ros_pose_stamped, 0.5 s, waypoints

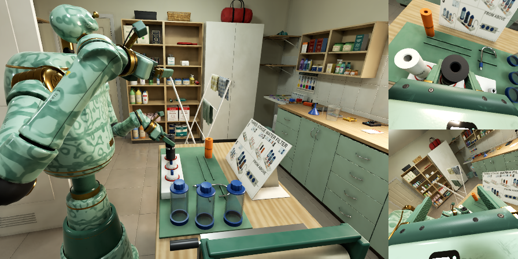R 358 -247 588, 45 89 -7, 82 -44 -36, 110. L 416 97 196, 76 9 -64, 10 -99 -2, 48. Base. Camera 397 -893 608, 13 94 -33, 99 -13 2
right_pose: {position: {x: 0.3575, y: -0.2467, z: 0.5881}, orientation: {x: -0.684, y: -0.261, z: -0.505, w: 0.458}}
right_gripper: {position: 0.1100}
left_pose: {position: {x: 0.4163, y: 0.0973, z: 0.1958}, orientation: {x: -0.905, y: -0.043, z: -0.422, w: 0.030}}
left_gripper: {position: 0.0476}
base: {forward: 0.0000, left: 0.0000, turn_left: 0.000}

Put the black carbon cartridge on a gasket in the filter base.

right_pose: {position: {x: 0.3576, y: -0.2468, z: 0.5881}, orientation: {x: -0.684, y: -0.261, z: -0.505, w: 0.458}}
left_pose: {position: {x: 0.4179, y: 0.0932, z: 0.1878}, orientation: {x: -0.905, y: -0.038, z: -0.421, w: 0.038}}
left_gripper: {position: 0.0394}
